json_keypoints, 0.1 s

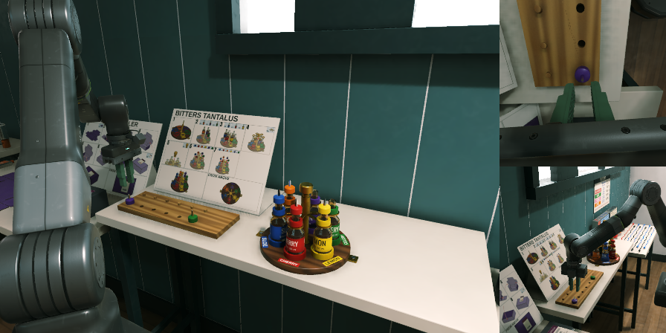R 507 379 94, 0 -1 -100, -100 -7 0, 20. Base. Camera -147 -441 494, 81 47 -35, 49 -87 -2
{"arm": {"points": [507.2, 380.0, 213.6, 527.6, 380.6, 93.7, 487.3, 377.9, 93.6]}, "base": [0.0, 0.0, 0.000]}

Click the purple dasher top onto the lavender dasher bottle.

{"arm": {"points": [507.7, 383.4, 205.6, 528.4, 384.6, 85.7, 488.0, 381.9, 85.6]}, "base": [-0.2, 0.0, 0.000]}
